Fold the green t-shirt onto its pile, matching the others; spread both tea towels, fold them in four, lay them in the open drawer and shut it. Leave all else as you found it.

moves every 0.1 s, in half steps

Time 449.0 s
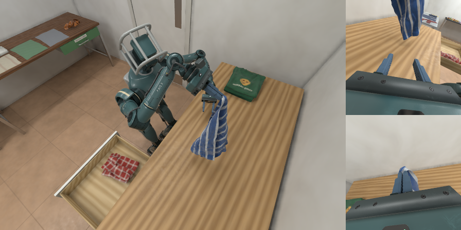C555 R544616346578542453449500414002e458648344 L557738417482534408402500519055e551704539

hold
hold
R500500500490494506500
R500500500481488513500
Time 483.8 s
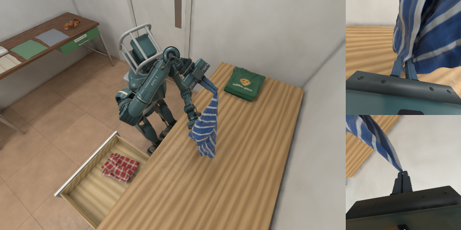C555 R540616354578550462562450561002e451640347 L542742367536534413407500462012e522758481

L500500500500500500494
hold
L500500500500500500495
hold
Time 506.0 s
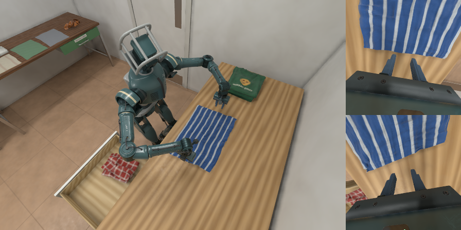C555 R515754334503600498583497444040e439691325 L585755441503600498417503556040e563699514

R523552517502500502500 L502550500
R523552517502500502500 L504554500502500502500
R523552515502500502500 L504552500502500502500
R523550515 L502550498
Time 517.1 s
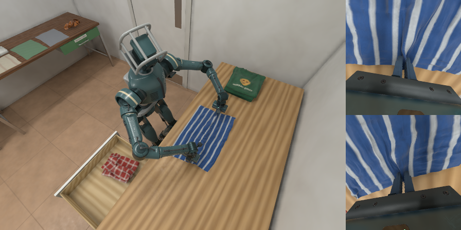C555 R523777340501600500583499444007e451702329 L586778440500600500417500556007e563708510

R492480502 L506480498
R492466504500500502495 L508466496500500500495
R492460504 L508460496
R498458500 L508458496
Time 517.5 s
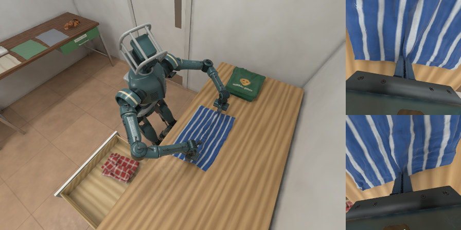C555 R521770341499600500583500444002e449699328 L588771439500600500417500556003e563706509

R502456496 L506456498
R504452496 L506452498
R504452496 L506452498
R504452496 L506452498
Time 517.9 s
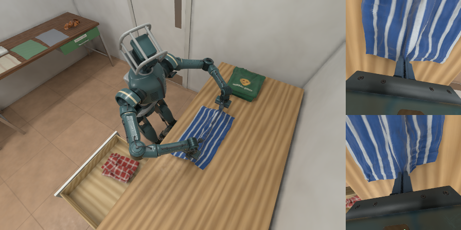C555 R522760340499600500583500444002e449696327 L589761439500600500417500556003e564702509

R504452496 L506452498
R504454496 L504454498
R506452494e504474500 L504452498
R506450494e502472498 L506450496498500500500
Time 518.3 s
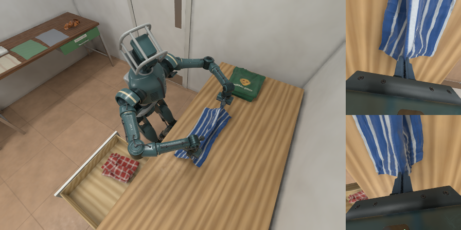C555 R523750339499600500583500444002e449691327 L590751438500600500417500556003e564699509

R508446494 L508446496
R508442494500500498500 L508444496
R508442492498500498500 L510442496500500498500e504468492
R508444492498500498500 L510442496498500498500
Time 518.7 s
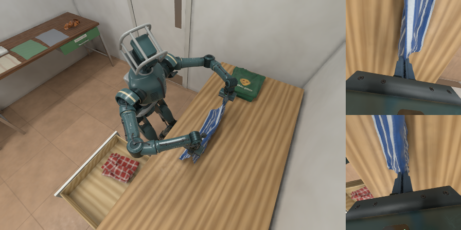C555 R524738337501600499583499444002e449686327 L592740437501600499417501556003e565694508

R508444494498500498500 L510442496498500498500
R508444494498500498500 L508444496498500498500
R508446494498500498500 L508448496
R504466496 L506466498500500498500
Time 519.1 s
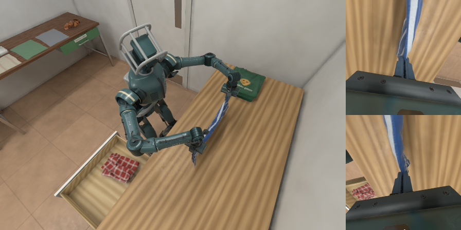C555 R526727336502600498583497444002e451682328 L594728436502600498417503556003e565689506

hold
hold
hold
hold
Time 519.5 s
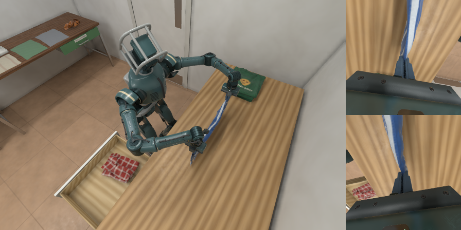C555 R526727336502600498583497444002e451681328 L594728436502600498417503556003e566688506

hold
L500502500
hold
hold
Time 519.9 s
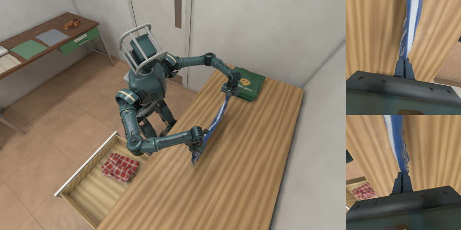C555 R526727336502600498583497444002e451681328 L594728436502600498417503556003e566688506

hold
hold
hold
hold
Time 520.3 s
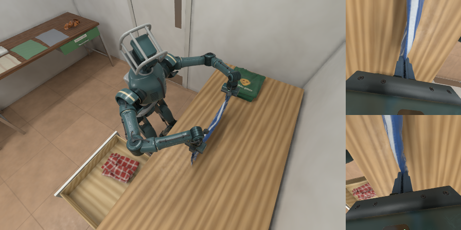C555 R526727336502600498583497444002e451681328 L594728436502600498417503556003e566688506

hold
hold
hold
hold
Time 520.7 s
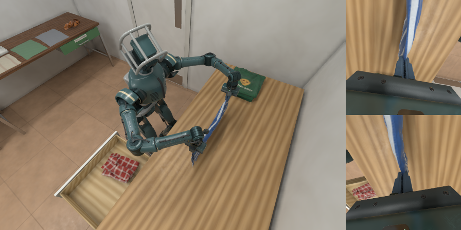C555 R526727336502600498583497444002e451681328 L594728436502600498417503556003e566688506

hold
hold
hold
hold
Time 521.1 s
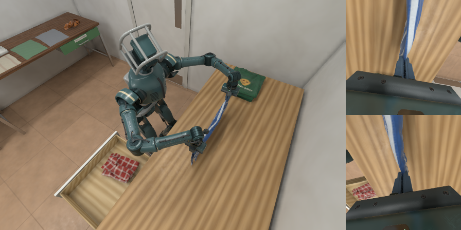C555 R526727336502600498583497444002e451681328 L594728436502600498417503556003e566688506

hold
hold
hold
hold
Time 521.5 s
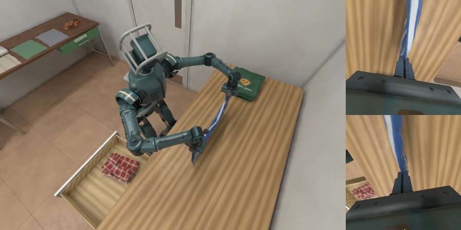C555 R526727336502600498583497444002e451681328 L594728436502600498417503556003e566688506

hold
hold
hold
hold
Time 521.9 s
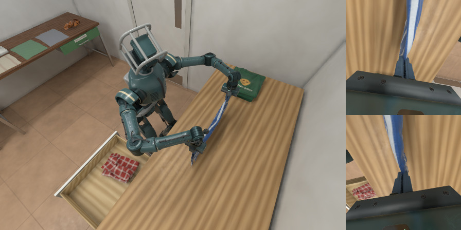C555 R526727336502600498583497444002e451681328 L594728436502600498417503556003e566688506

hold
R494520502500500496500 L496518504498500498500
R488538505498500494500e476510491 L492538510496500496500
R482542509496500492500 L485542515496500492500
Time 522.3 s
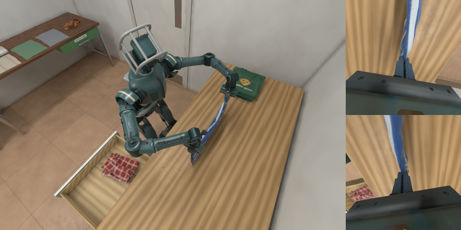C555 R524732337505600497583495444002e448683327 L593733437504600497417506556003e565690508

R479534513494500490500 L481536517494500490500
R475530515494500490500 L479530517494500490500
R475530515494500490500 L477530517494500490500
R475532515491500488500 L475534519491500488500
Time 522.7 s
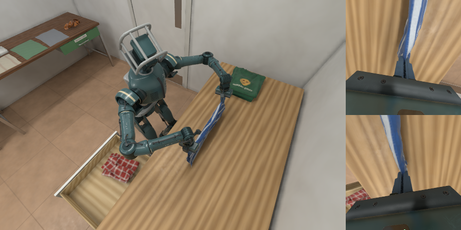C555 R519738340512599492582486444002e441685325 L588740441512599492418515556003e563693517

R473534517491500486500 L473536521491500488500
R471534519491500486500 L471536521491500488500
R471536521489500486500 L471536519491500486500
R469536521489500486500 L471536521489500486500
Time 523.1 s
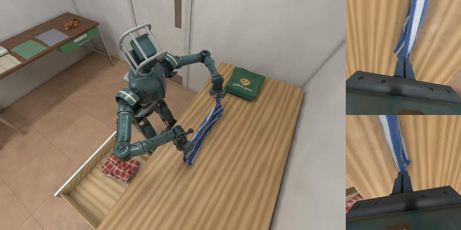C555 R513746344522596485580474446002e433689324 L582747445522597486420526554003e560696526

R469534521491500486500 L469536521489500486500
R469536521491500486500 L469536521489500486500
R469536521491500486500 L469536521491500486500
R471532521491500486500 L473534519491500488500
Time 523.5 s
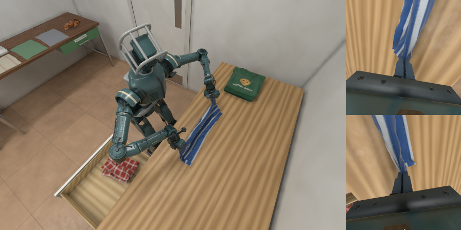C555 R507753348531593479577463448002e425692323 L575754450531593479423537552003e555698535

R475528519493500488500 L475530517494500490500
R477528517494500490500 L477528517494500490500
R479528515494500492500 L479528517494500490500
R477528515494500492500 L479528517494500490500
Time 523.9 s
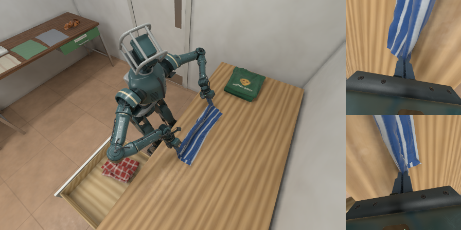C555 R502759352537589475574455450002e420696324 L571760453537589474426545550003e551700541

R477528515494500490500e484510503 L477530517494498490500
R475530517494500490500 L475532517494500492500
R473532519494500492500 L473534519496500492500
R471534521494500492500 L471534521496500492500
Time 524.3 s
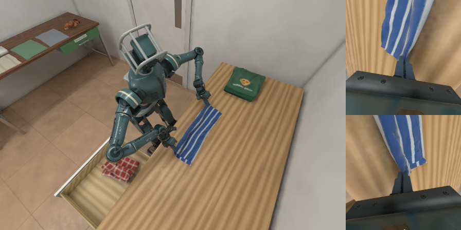C555 R496765355543586471571448452002e417699324 L565767457543586471429552548003e548701545

R471532521496500492500 L469532521496500492500
R473526519498500494500 L473528519
R477522515 L477522515498500498500
R479520515 L481520515
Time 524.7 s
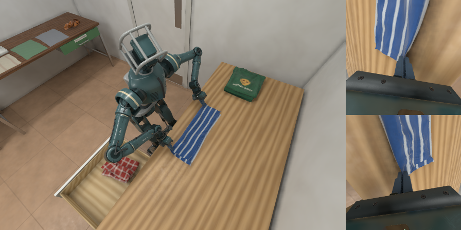C555 R491771359546584470569445453002e414703325 L560772460545584469431555547003e545702548

R481518513 L481518515
R486510509 L486512511
hold
hold
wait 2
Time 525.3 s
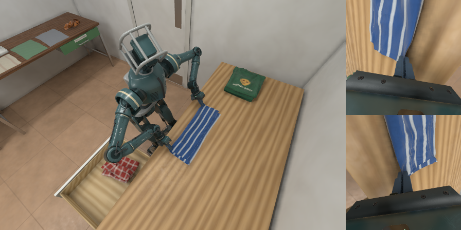C555 R488773360546584470569445453002e413704326 L557774462545584469431555547003e544702549

hold
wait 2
R500500500500502502510 L500498498502500502510
R498500502502502504520 L498498500504500504520
R496498502502500504500 L496498502
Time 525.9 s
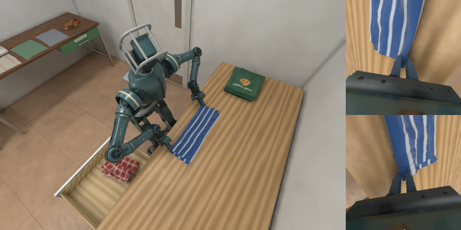C555 R488773361544585470570447452018e414704326 L557774462544585471430553548018e544702548

R494496504504500506514 L494496504504500504514
R488482507509500514500 L488482511509500514500
R482468509515500523500 L485466513515500523500
R490456502517500525500 L492454506517500525500
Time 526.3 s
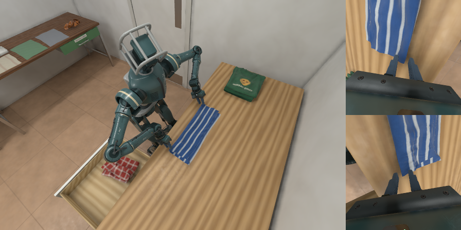C555 R486768362534591477575459448027e414701325 L555769464534591477425541551027e544700549

R502450496517500525503 L504448498517500525503
R510448492517500525500 L512448493517500525500
R514448489515500523500 L514448489517500523500e529486467
R525464481513500519500 L525462481513500519500
